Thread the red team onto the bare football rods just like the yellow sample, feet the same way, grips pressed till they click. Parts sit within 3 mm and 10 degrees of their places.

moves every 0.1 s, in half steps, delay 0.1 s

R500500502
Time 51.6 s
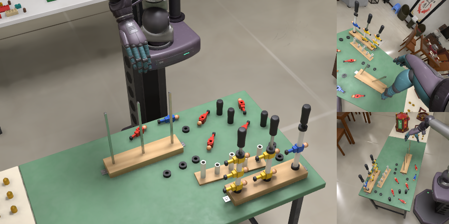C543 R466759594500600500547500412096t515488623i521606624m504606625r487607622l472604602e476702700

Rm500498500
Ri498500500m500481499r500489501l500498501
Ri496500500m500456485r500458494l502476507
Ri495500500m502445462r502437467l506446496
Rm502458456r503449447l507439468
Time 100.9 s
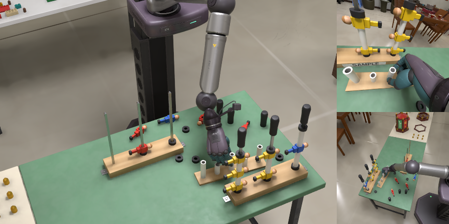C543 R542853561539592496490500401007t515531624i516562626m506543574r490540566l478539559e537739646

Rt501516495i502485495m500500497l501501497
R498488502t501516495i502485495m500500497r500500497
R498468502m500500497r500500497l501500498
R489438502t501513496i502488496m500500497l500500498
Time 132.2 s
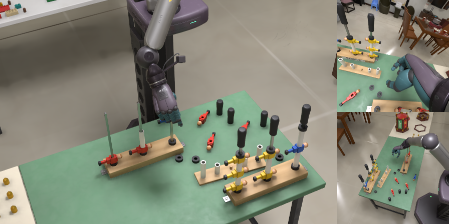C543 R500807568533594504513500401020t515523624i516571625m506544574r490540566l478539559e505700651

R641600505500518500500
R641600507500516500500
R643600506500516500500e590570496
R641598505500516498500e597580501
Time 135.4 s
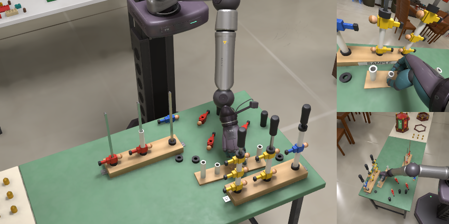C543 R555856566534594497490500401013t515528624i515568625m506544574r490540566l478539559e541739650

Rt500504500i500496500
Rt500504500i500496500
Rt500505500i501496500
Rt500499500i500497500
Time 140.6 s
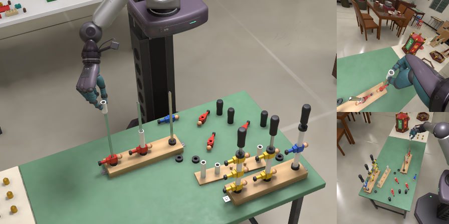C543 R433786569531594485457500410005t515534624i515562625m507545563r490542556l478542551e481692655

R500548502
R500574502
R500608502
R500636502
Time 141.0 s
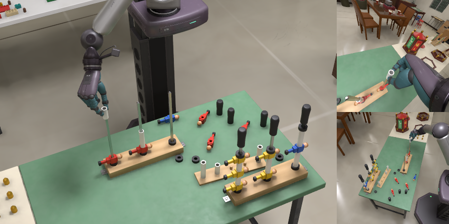C543 R433795569531594485457500410005t515534624i515562625m507545563r490542556l478542551e479695653

R500656502
R499664504
R499662504t501509498i501493498
R499650504
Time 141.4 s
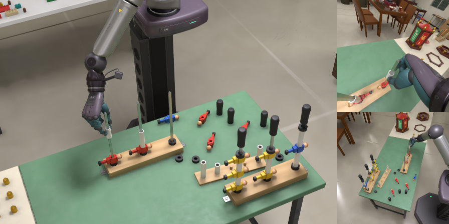C543 R433819569531594485457500410005t515533624i515562625m507545563r490542556l478542551e473706644

R501624504
R502594502t501505499i501495499
R499558504t500502500i500498500
R502532502t500499500i500501500
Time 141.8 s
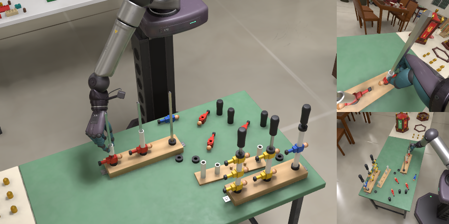C543 R433839569531594485457500410005t515533624i515562625m507545563r490542556l478542551e468720636

Rt500497500i500503500
R502504502t500495500i500505500
Rt500491500i500508500m500500502r500499502l501498502
Ri500504500m500499507r500498506l500499502
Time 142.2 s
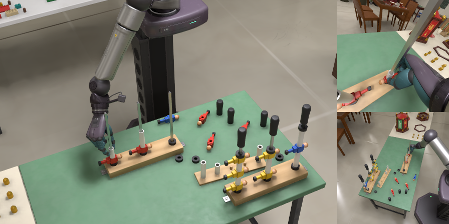C543 R433842569531594485457500410011t515529625i515567625m507545563r490542556l478542551e467723635

Ri500502500m500498508r500500505l501498505
Rm500499507r500499503l500499504
Rm500500502r500500502
Rm500500502r500500502l500500502
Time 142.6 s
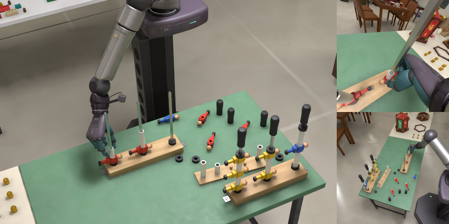C543 R433842569531594485457500410019t515523625i515570625m507543572r490541562l478539556e467724635

R503498505m500500502r500500502
Rr500500502l500500502
Rr500500502
hold
Rr500500501l501500501
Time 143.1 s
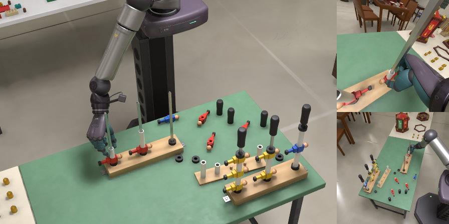C543 R434842569531594485457500410019t515523625i515570625m507543574r490541565l478539559e468723635

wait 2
R500464502
R493434505
R468416519
R448424537500504500500t500498500i500502500
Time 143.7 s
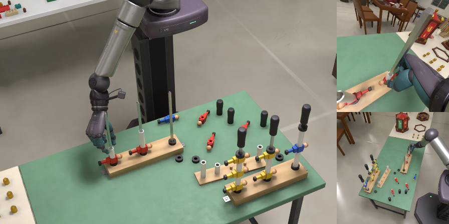C543 R433836569531594485457500410019t515523625i515570625m507543574r490541566l479539559e468720636

R466444563500516500500
R507464585500530500500
R567488602502542500500e589444522
R610504609502552500500e646460512
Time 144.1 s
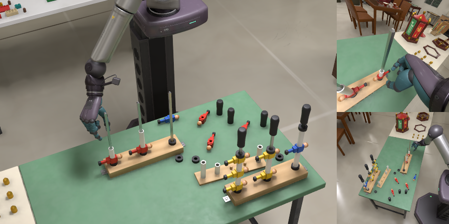C543 R429828578529594482448500415021t515521625i515572625m507543574r490541566l479539559e468711642

R636514614502558500500e691482510
R644518614502560502500e720502522
R644520603504562503500e735520541
R644522591504560503500e742538564
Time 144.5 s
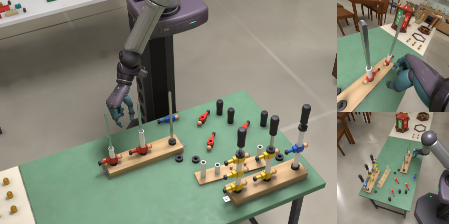C543 R450830595522594475424500435021t515521625i515572625m507543574r490541566l479539559e494706644

R648528570502560502500
R652534550502560502500
R660542527500562502500
R668548504500562500500
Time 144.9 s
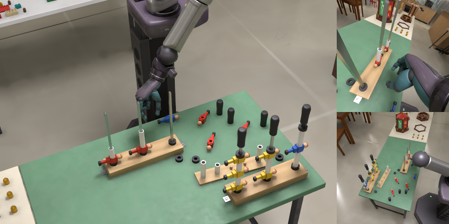C543 R473834606511595470407500464021t515521625i515572625m507543574r490541566l479539559e532713656

R676554483500560498500
R679556467500558498500
R672556460502556498500
R662556458502556500500
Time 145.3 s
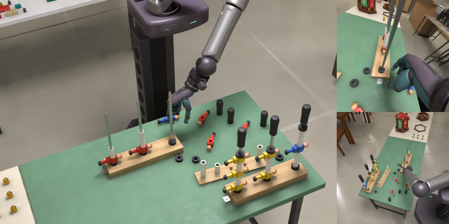C543 R500843603501595468400500497022t515521625i515572625m507543574r490541566l479539559e562737680

R643550463502550500500
R621544469502544500500
R591532478502532500500
R564522483502524498500
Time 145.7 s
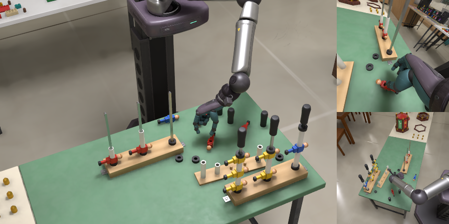C543 R523851596492595469403500524022t515521625i515572625m507543574r490541566l479539559e566756684

R536514490
R517506495
hold
hold
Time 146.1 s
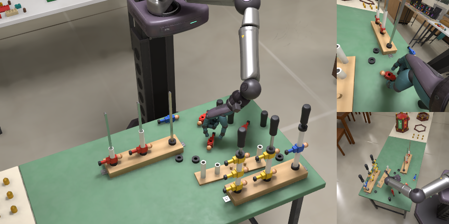C543 R529853595490595471405500532022t515521625i515572625m507543574r490541566l479539559e565760680

hold
R498500500500500500500
hold
R496500501
R489502502
R484508501
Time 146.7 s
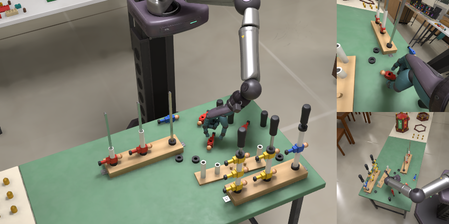C543 R529853595490595471405500532022t515521625i515572625m507543574r490541566l479539559e565761680

R482518501500498500500
R484530501
R489538502
R494542501t500506500i499496500
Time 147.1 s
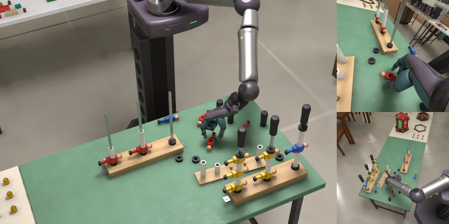C543 R527856595490595471405500531022t515521625i515572625m507543574r490541566l479539559e564762679

R496534501
R496524501t500506500i500495500
R498512502t500505500i500495500
Rt500505500i500495500
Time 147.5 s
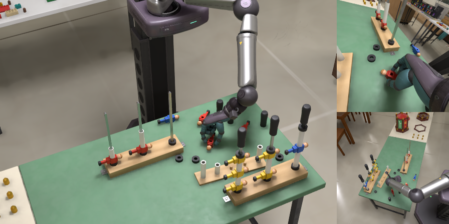C543 R527862595490595471405500531014t515527625i515568625m507543574r490541566l479539559e563766678

Rt500505500i500495500
Rt500505500i501495500
Rt501504499i501495499
Rt501511496i502489496m500500498r500500498l500500498
